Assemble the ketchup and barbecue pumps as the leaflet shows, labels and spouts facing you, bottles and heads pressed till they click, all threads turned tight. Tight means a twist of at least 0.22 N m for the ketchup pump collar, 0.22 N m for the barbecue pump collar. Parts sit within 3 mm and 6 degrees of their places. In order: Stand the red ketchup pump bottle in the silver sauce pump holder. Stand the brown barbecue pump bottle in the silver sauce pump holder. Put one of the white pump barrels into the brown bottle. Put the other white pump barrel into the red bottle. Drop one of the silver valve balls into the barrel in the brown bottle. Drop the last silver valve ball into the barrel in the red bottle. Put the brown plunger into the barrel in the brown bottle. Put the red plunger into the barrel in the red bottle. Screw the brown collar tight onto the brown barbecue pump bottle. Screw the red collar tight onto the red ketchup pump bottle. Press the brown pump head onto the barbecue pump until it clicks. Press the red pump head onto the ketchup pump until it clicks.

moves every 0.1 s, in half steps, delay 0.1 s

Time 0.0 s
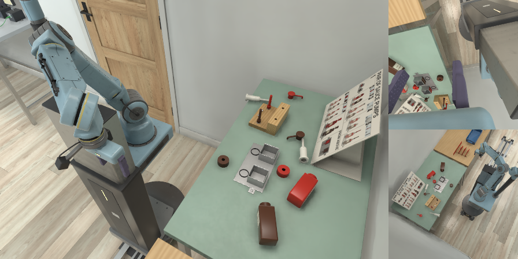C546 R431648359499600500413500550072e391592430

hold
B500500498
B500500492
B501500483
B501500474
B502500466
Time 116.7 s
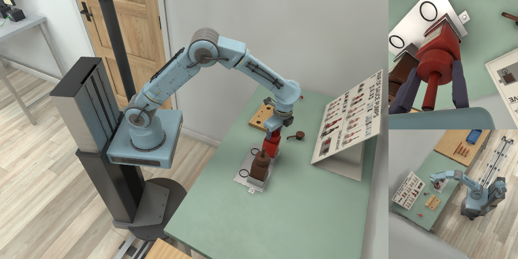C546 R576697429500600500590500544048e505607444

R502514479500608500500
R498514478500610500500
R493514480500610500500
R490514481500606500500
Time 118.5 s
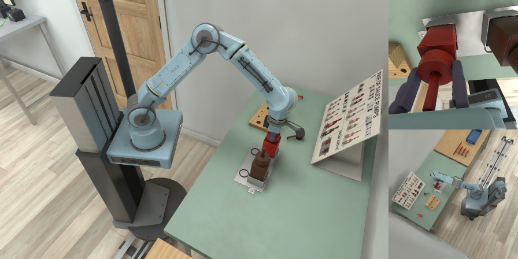C546 R568697421500600500458500409048e508610463

hold
hold
hold
R499500497
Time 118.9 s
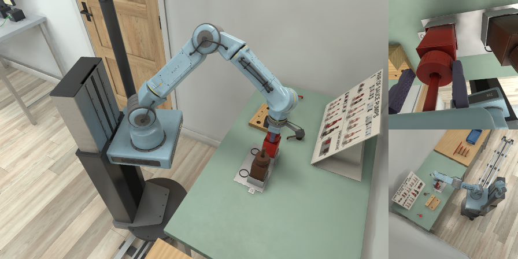C546 R568698421500600499456499410061e508610463

R498496495
R497464492
R498414495
R498412499
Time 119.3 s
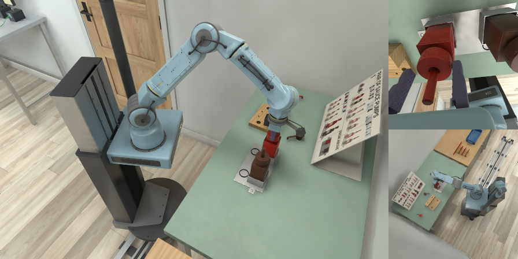C546 R568689420500600499456499410061e505607462

R500458500
R502496501500500500500
hold
R500500500500500500492
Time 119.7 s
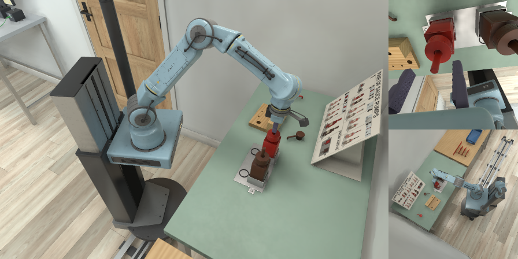C546 R568683420500600499456499410061e503605462

R532510506500486500500
R578524514500464500500
R604534520500452500500
R601536521500452500500
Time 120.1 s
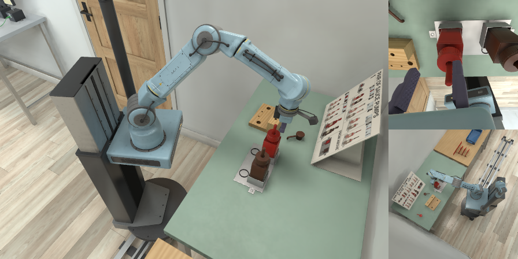C546 R579686422500600499472499404053e508610461

R596536525500452500500
R590540527500454500500
R581542530501458498500
R573542533501460498500
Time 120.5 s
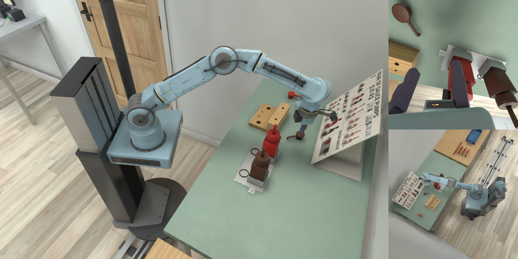C546 R601696428500600499511500401053e525631455

R566540535501462498500
R557538531500466500500
R546536531500470500500
R540536531501472498500
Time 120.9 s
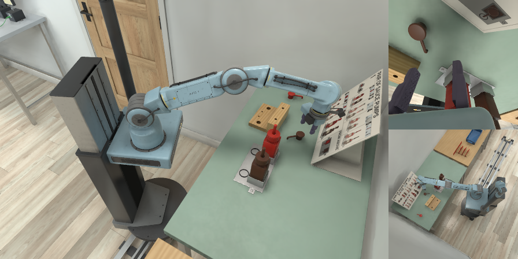C546 R613704435500600500536500407053e533650451

R528542537501470498500
R516550547498462499500
R502550555498462499500
R489544549500468500500
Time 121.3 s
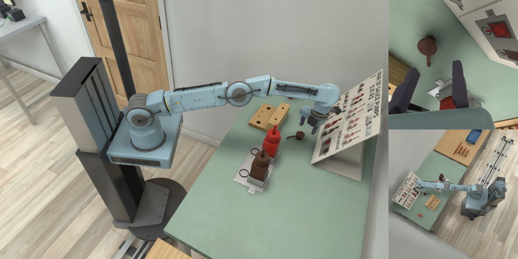C546 R617713443500600499557499418053e536660452

R487528533500480500500
R492512514500490500500
hold
hold
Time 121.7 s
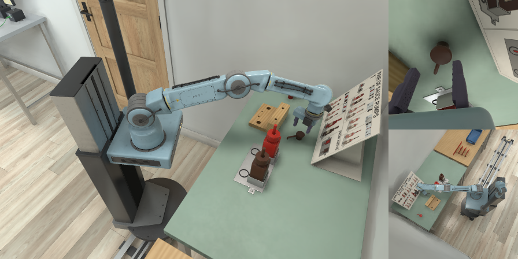C546 R615718449500600499567499426053e535656459

R500506500
R503534499
R501560498500502500500
R497554501
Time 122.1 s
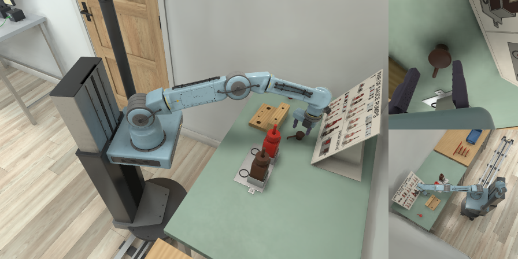C546 R616723449500600499567499426053e535657459

R493526506
R496506505
R499502502
hold
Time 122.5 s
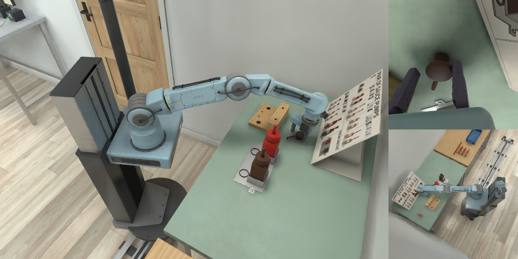C546 R615728450500600499566499425053e536659460

R500500500500500500476
hold
R500500500
hold
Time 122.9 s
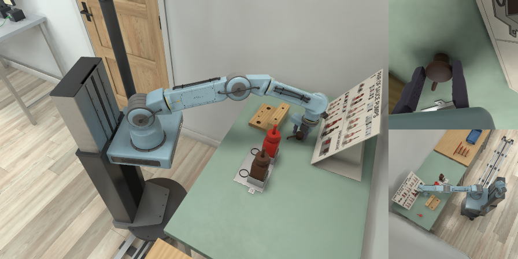C546 R615728450500600499566499425037e536659460

hold
hold
hold
R500500500500500500490
hold
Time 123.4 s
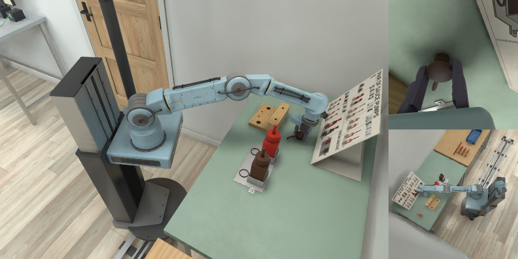C546 R615728450500600499566499425036e536659460

hold
hold
hold
R500476500
R499448497
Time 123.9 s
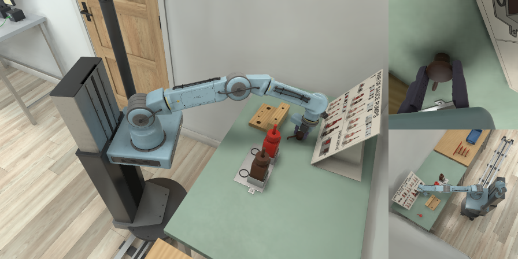C546 R615727450500600499566499425036e535658460

R501422486500502500500
R502414467502508501500
R503422437502514501500
R501436416500520500500
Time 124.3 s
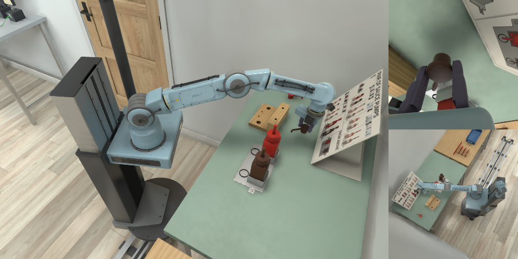C546 R615709443500600500562500422036e534654454

R487446413500522500500
R471452426500520500500
R458454438498518499500
R448462445500516500500
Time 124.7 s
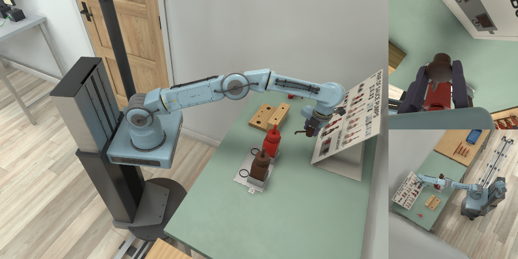C546 R611699427501600500551500414036e532648448

R437458443500518500500
R427452435499522502500
R421450434499522502500
R415452437500522500500
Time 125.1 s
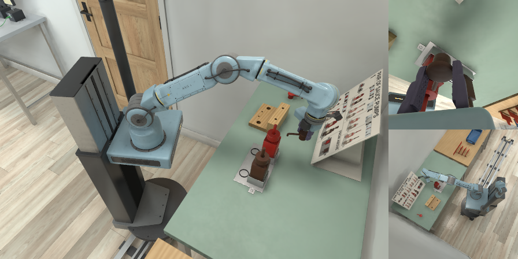C546 R595689412500600499536499407036e521625446

R409454443500524500500
R405456447499524502500
R402458453499524502500
R398460458499524502500
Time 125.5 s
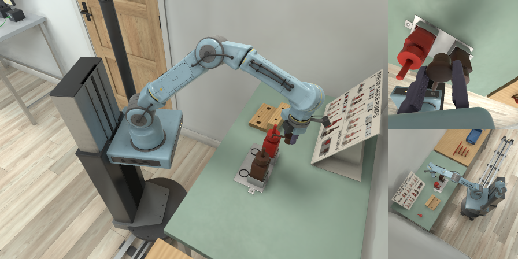C546 R574679401501600499518499402036e507609446

R394464463500522500500e429440496
R399468467500522500500e431446494
R435480479501514503500
hold
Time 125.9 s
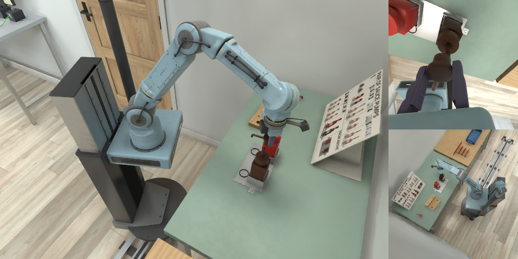C546 R554672394501600500504500400036e494598445

R502500501499500502500
R502500501
hold
R503504499
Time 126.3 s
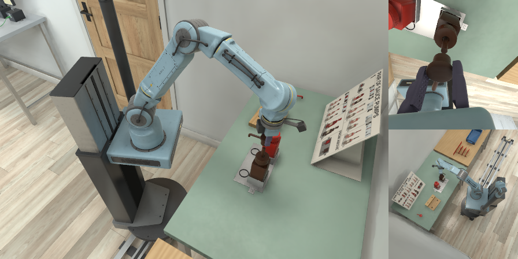C546 R554672394500600499504499400036e494598445

R503516499
R501526498501502498500
R500528500
R500522500
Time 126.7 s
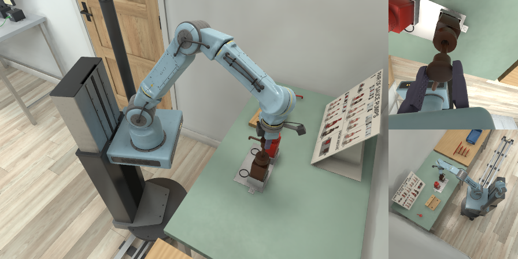C546 R554676394500600500503500400036e495599445

R502518501
R502518501
R500518500
R501522498
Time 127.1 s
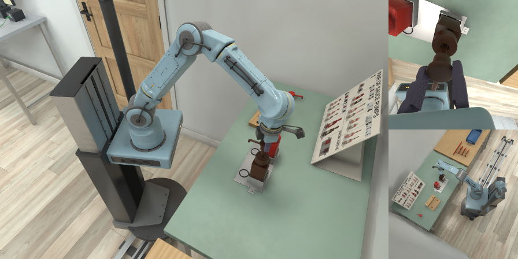C546 R554680394501600500503500400036e497600445

R503528499
R503532499
R502526501
hold
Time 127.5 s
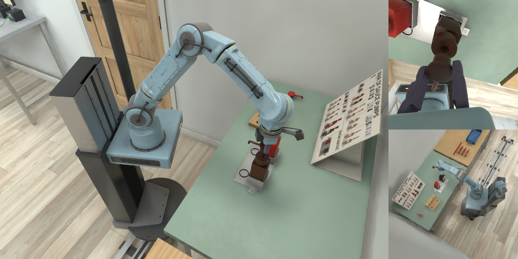C546 R554681394501600501503500400036e497601444

hold
R502506501
R500488500
R500478500
R498474499
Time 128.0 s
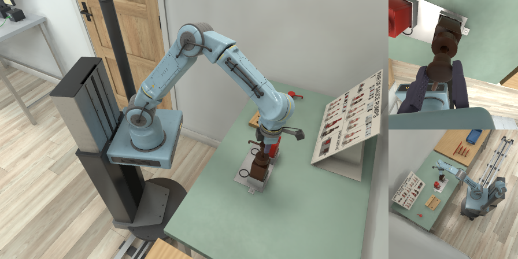C546 R555681394500600500503500400036e497601445

R500484500
R502492501
hold
R500496500
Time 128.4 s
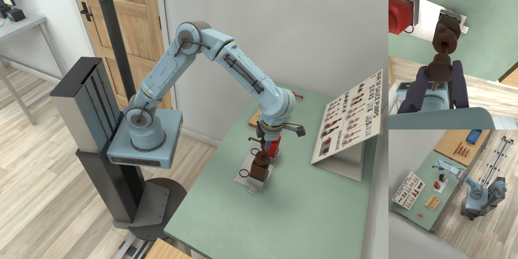C546 R554677394500600499503499400036e496600445

hold
hold
R500510500
R500524500
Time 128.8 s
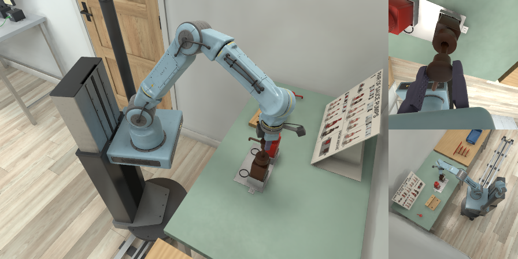C546 R554677394501600499503499400036e496600445

R500526500
R500516500500500500513
hold
hold
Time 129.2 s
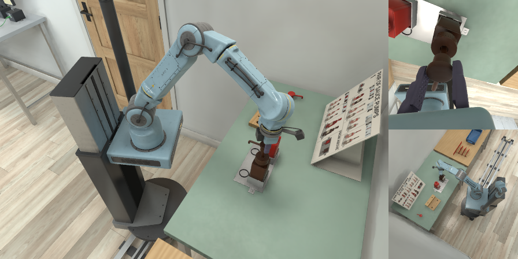C546 R554681394501600499503499400036e497601445

hold
hold
R500498496
R501490492
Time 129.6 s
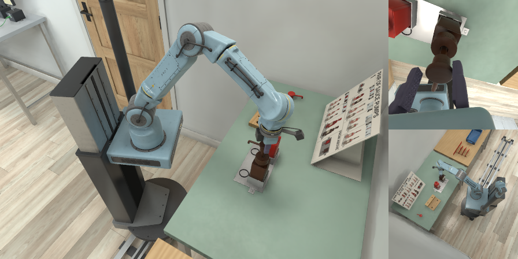C546 R554681393501600499503499400049e497601445

R500454494
R499424497
R498442499
R500480500
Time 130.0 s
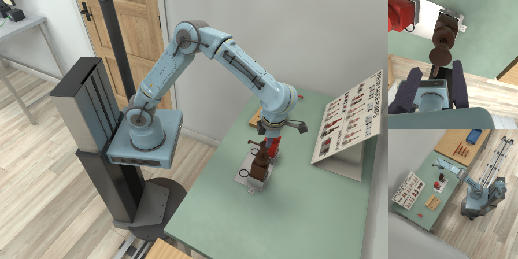C546 R554670393501600499503499400049e495599445

hold
R500500500
R501502509500494500504
R505516552500466504500
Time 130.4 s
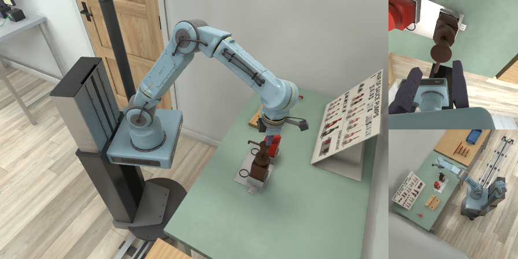C546 R555670393501600500505500400049e494598445

R508530600500436506500
R513538625497420507500
R514536622495418507500
R522536618495420507500
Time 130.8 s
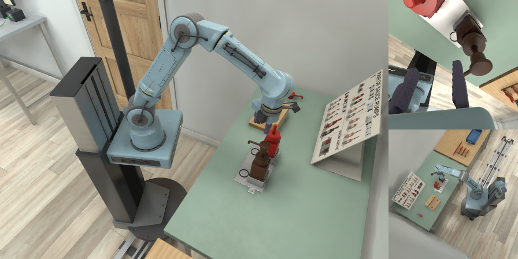C546 R557676414497600497549499413053e492596451

R530536621495418507500
R536536617493420506500
R540536617494420504500
R547534615492420503500
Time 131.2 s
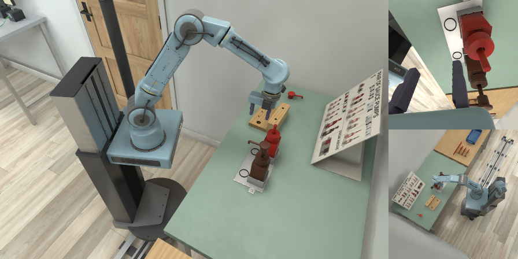C546 R565685443496599489594500465053e494599462

R551532610491420501500
R554534614492420499500
R554534614492420499500
R553534616493420497500
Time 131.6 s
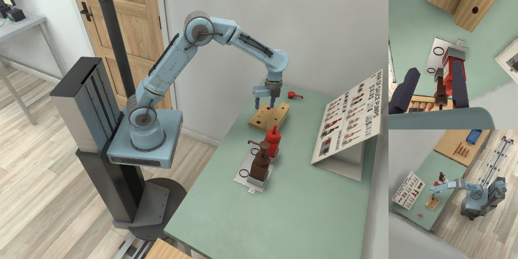C546 R576692467504598483597501525053e501605472

R555534616493418495500
R557532611493420495500
R562532610494420493500
R568532611497420492500
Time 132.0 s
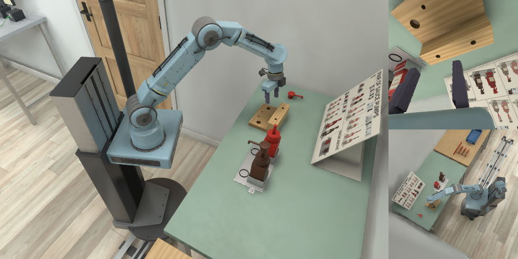C546 R587699489516597483570501572053e507612478

R571530610497420492500
R576530603497422490500
R574528596499426491500
R566522584501434492500
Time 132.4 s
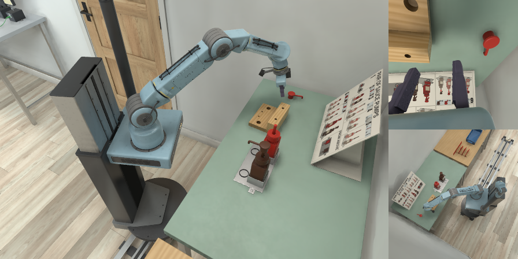C546 R605706515529596496510501599053e519632485

R559520575501442492500
R549516560502452494500
R540518550502460494500
R533536537501470496500
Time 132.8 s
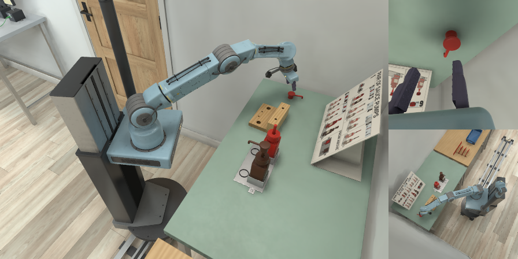C546 R615709528531595507475501597053e525646488

R522548526501480496500
R512538513
hold
R501498498
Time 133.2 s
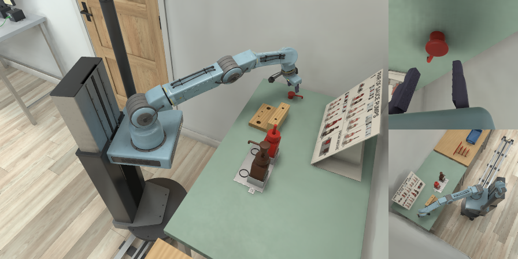C546 R618717533532594512463501593053e529661492

R503502499500500500500
hold
hold
R500534500
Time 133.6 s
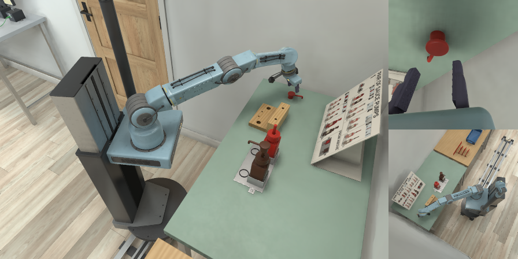C546 R619717533532594512463501593053e529662492

R500564500
R501558496
R504524491
R503506493
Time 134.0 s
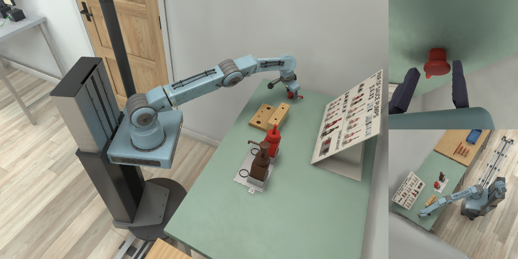C546 R619727532532594512463501593053e530665492

hold
hold
R500500500500500500476
R500500500
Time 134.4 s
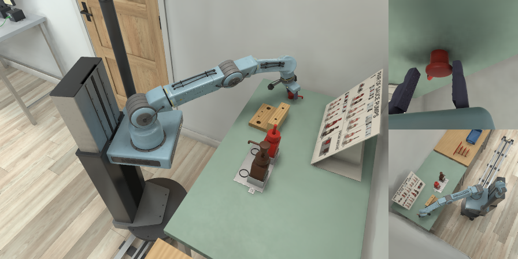C546 R619727532532594512463501593052e530666491

hold
hold
hold
hold
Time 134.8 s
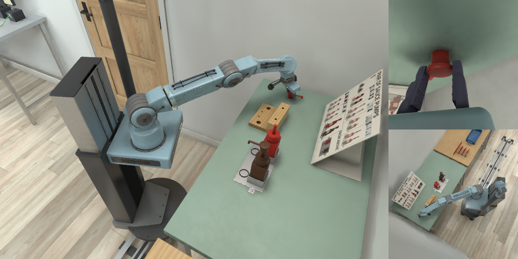C546 R619727532532594512463501593036e530666491

hold
R500500500500500500490
hold
hold
hold
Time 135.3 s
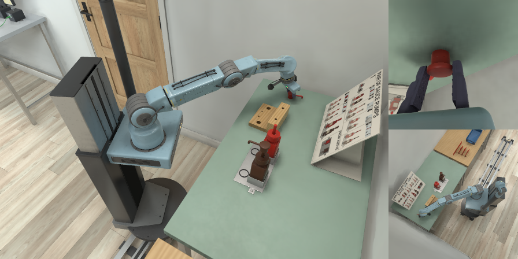C546 R619727532532594512463501593036e530666491

hold
R500476500
R499450497500502500500
R493426484500512500500
R488422470500526500500
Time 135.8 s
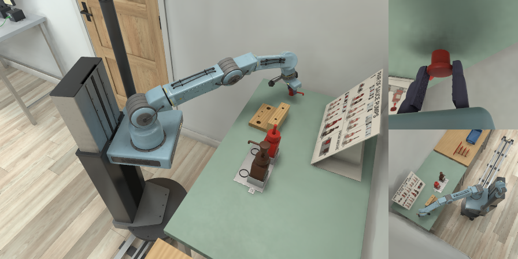C546 R619720531532594511465501594036e530663491

R480434447500542500500
R471458431499558502500e476408473
R466466411499574502500e470414478
R460464398499584502500
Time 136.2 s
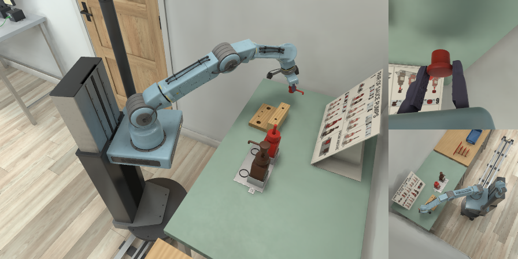C546 R613707516534594496509500600036e523638485

R455460390499592502500
R452458382499600502500
R450460381500598500500
R448458381500600500500
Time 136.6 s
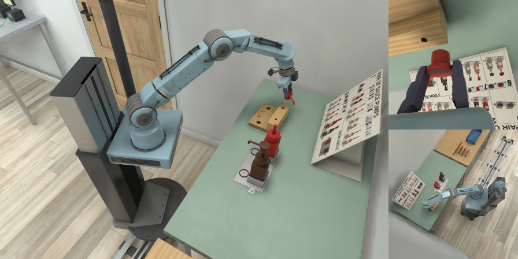C546 R604699494526594478566500576036e517627484

R449458383499600502500
R450460388499600502500
R449458385499602502500
R449456385499600502500
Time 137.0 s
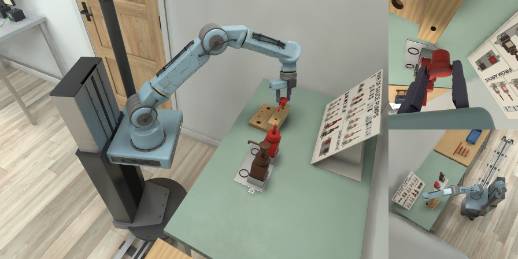C546 R593690469504594466599499510036e512619480

R448458387501602503500
R450460392501600503500
R450458392499600502500
R450458392500598500500
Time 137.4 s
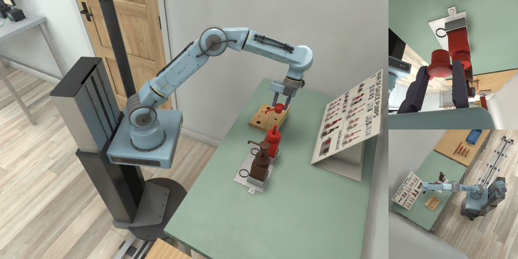C546 R581680445479594473579500439036e512616472

R451458390500600500500
R454460398499594502500
R473476438499558502500
R491492479500520500500
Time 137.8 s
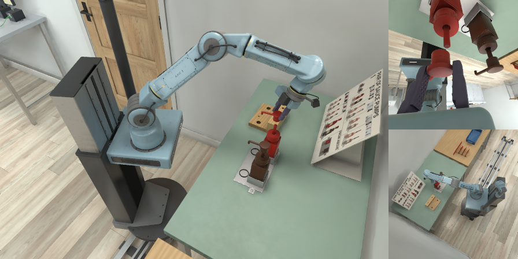C546 R571672423467594492521499402036e513615460

hold
hold
R502516501502498501500
R504530501501496503500
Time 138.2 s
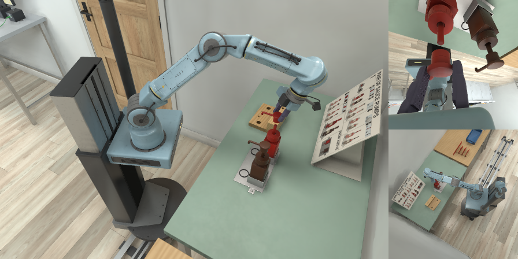C546 R571672422467594494518500402035e513615458

R503530499
R500522500
R500518500
R502518501
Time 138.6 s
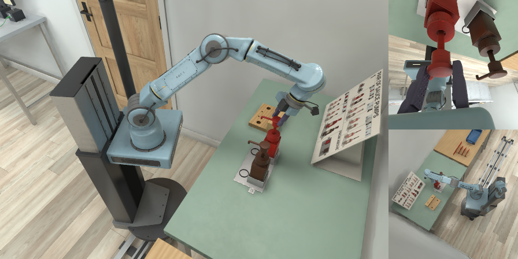C546 R571678422466594493519500402035e515617458

R500520500
R500524500
R503528499500500500500
R503530499
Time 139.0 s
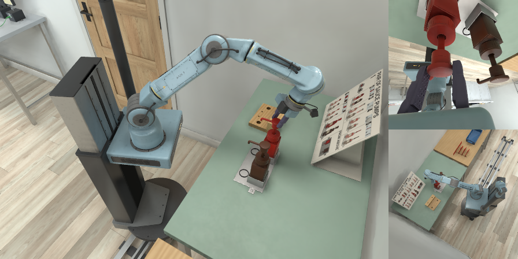C546 R571680422466594494519501402035e515617458

R501526498
hold
hold
R500506500
R500488500
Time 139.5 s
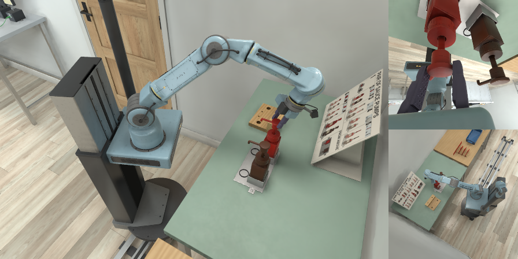C546 R571680422465594495519502402035e516618458

R500478500
R498474499
R500484500
R500492500
